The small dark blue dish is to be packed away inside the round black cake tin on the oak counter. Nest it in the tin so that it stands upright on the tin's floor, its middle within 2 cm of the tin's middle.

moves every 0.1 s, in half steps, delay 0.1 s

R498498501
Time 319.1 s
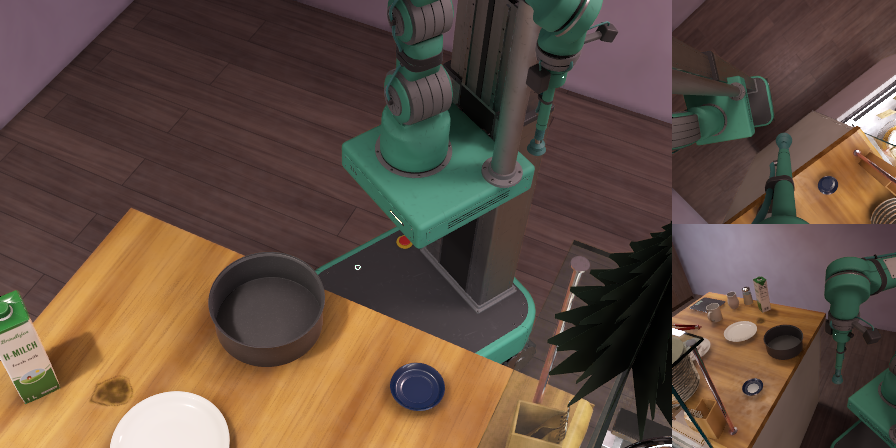C551 R585807541500600500555500417040e540751624

R494500494
R487506484
R475516468
R463524450
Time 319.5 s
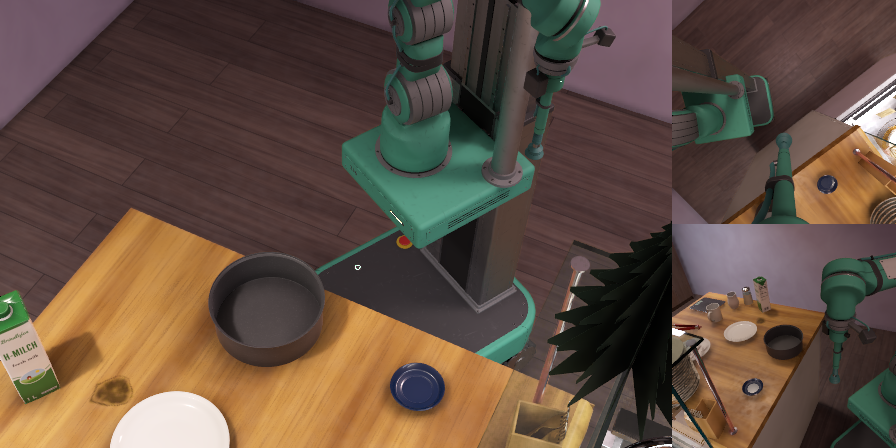C551 R583808539500600500555500417040e540751623

R454532434
R448538426
R446540423
R445540421
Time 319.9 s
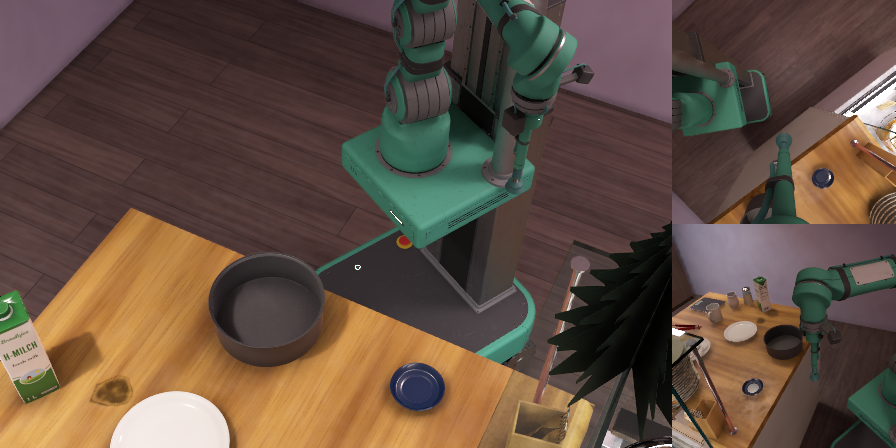C551 R573816524500600501555501417040e543752616

R447542420
R448544422
R447546424
R447546424
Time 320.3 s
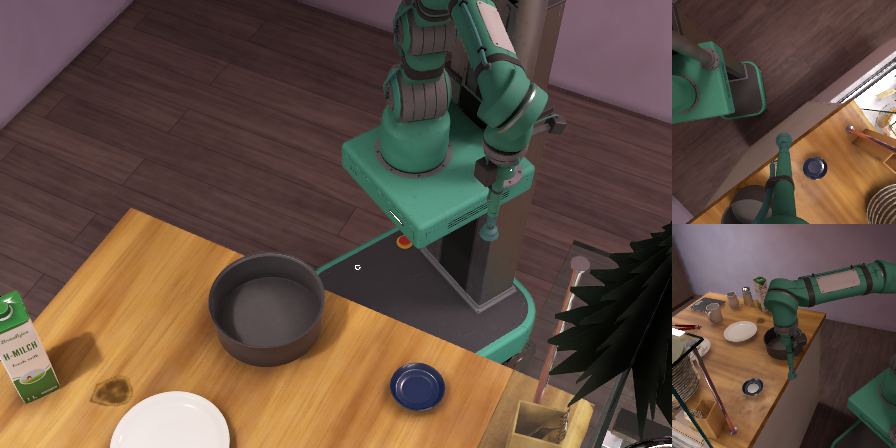C551 R561826506500600501555501417040e544754602

R447548424
R449550425
R451552429
R450554430
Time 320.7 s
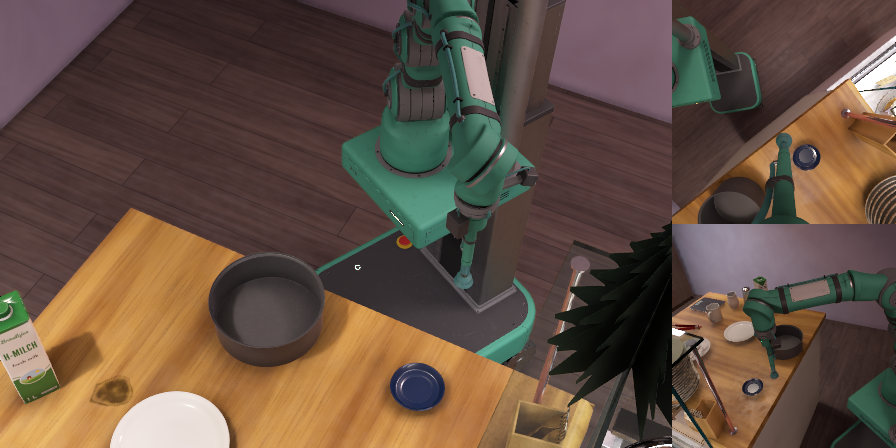C551 R550837489500600501555501417040e543760586

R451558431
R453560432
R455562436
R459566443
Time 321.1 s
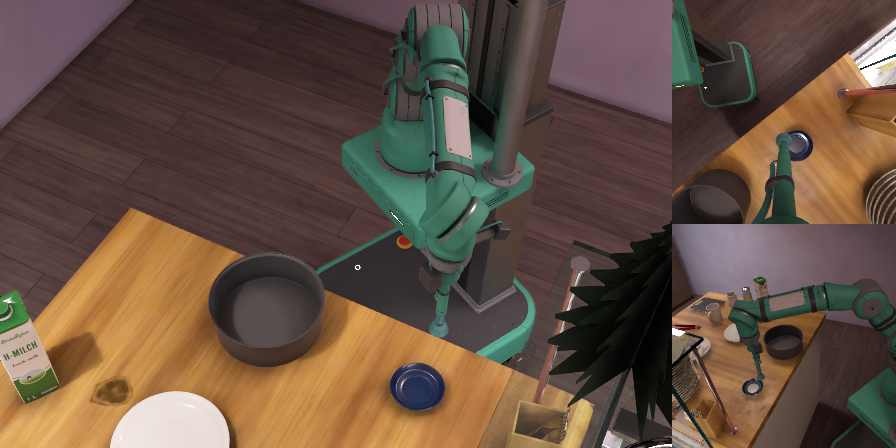C551 R540850474500600501555501417040e540768571

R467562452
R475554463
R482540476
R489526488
